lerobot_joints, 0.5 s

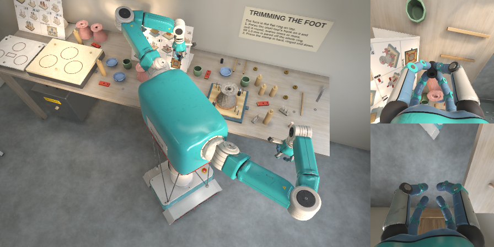R joints 63 94 -56 127 99 -85 53, 351 -373 189, 0 0 -100, 100 -7 0, 27, tips 0 -20 123, 21 0 123, 0 20 123, -20 0 123. L joints 64 119 -67 134 -75 74 -54, 277 451 194, -1 1 -100, 9 -100 -1, 14, tips 0 13 122, 13 0 123, 0 -14 122, -14 0 123. Torso joints 398. Base. Camera -294 -520 1256, 28 44 -86, 84 -54 0
{"right_j1.pos": 63.1, "right_j2.pos": 94.0, "right_j3.pos": -55.9, "right_j4.pos": 127.3, "right_j5.pos": 99.2, "right_j6.pos": -85.2, "right_j7.pos": 53.4, "right_grip.pos": 22, "right_thumb_x.pos": 0.0, "right_thumb_y.pos": -20.3, "right_thumb_z.pos": 122.6, "right_index_x.pos": 20.6, "right_index_y.pos": 0.0, "right_index_z.pos": 123.1, "right_middle_x.pos": 0.0, "right_middle_y.pos": 20.3, "right_middle_z.pos": 123.0, "right_ring_x.pos": -20.2, "right_ring_y.pos": 0.0, "right_ring_z.pos": 122.9, "left_j1.pos": 63.5, "left_j2.pos": 118.7, "left_j3.pos": -66.7, "left_j4.pos": 133.8, "left_j5.pos": -74.8, "left_j6.pos": 73.8, "left_j7.pos": -53.7, "left_grip.pos": 11, "left_thumb_x.pos": 0.0, "left_thumb_y.pos": 12.9, "left_thumb_z.pos": 122.4, "left_index_x.pos": 13.2, "left_index_y.pos": 0.0, "left_index_z.pos": 122.9, "left_middle_x.pos": 0.0, "left_middle_y.pos": -14.2, "left_middle_z.pos": 122.4, "left_ring_x.pos": -13.8, "left_ring_y.pos": 0.0, "left_ring_z.pos": 122.5, "t1.pos": 397.6, "forward.pos": 0.0, "left.pos": 0.0, "turn_left.pos": 0.0}

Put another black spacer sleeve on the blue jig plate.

{"right_j1.pos": 63.0, "right_j2.pos": 94.0, "right_j3.pos": -55.9, "right_j4.pos": 127.3, "right_j5.pos": 99.2, "right_j6.pos": -85.1, "right_j7.pos": 53.4, "right_grip.pos": 22, "right_thumb_x.pos": 0.0, "right_thumb_y.pos": -20.1, "right_thumb_z.pos": 122.6, "right_index_x.pos": 20.1, "right_index_y.pos": 0.0, "right_index_z.pos": 123.0, "right_middle_x.pos": 0.0, "right_middle_y.pos": 20.0, "right_middle_z.pos": 123.0, "right_ring_x.pos": -19.9, "right_ring_y.pos": 0.0, "right_ring_z.pos": 122.9, "left_j1.pos": 72.8, "left_j2.pos": 88.6, "left_j3.pos": -63.4, "left_j4.pos": 130.4, "left_j5.pos": -80.8, "left_j6.pos": 85.5, "left_j7.pos": -8.6, "left_grip.pos": 0, "left_thumb_x.pos": 0.0, "left_thumb_y.pos": 5.0, "left_thumb_z.pos": 118.1, "left_index_x.pos": 0.5, "left_index_y.pos": 0.0, "left_index_z.pos": 115.6, "left_middle_x.pos": 0.0, "left_middle_y.pos": -2.2, "left_middle_z.pos": 116.1, "left_ring_x.pos": -1.8, "left_ring_y.pos": 0.0, "left_ring_z.pos": 116.2, "t1.pos": 398.3, "forward.pos": -0.1, "left.pos": 0.0, "turn_left.pos": 0.0}
